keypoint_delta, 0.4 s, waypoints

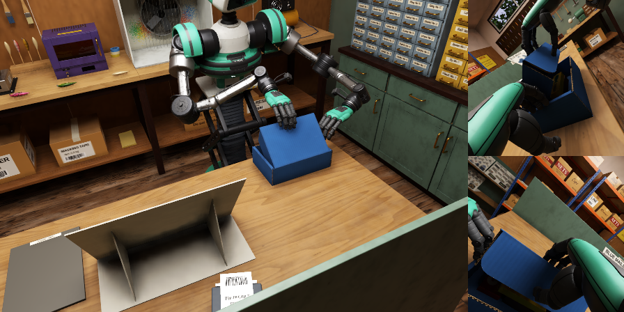R 160 630 1062, 16 90 -40, 36 -43 -83, 45, tips 15 20 124, 21 80 126, 4 80 126, -12 78 122, -28 76 109. L 311 714 1102, -37 88 -29, 71 47 53, 57, tips 15 -11 125, 21 -83 126, 4 -83 125, -13 -83 122, -28 -85 109. Base. Camera 1584, -4 58 81, 100 6 0

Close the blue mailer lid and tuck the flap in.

R498504503498504505506490487t500493500i500502500m500503500r500502500l500510501 L496509497503500503508508507t500499500i500509499m500498500l500500500 B500500500
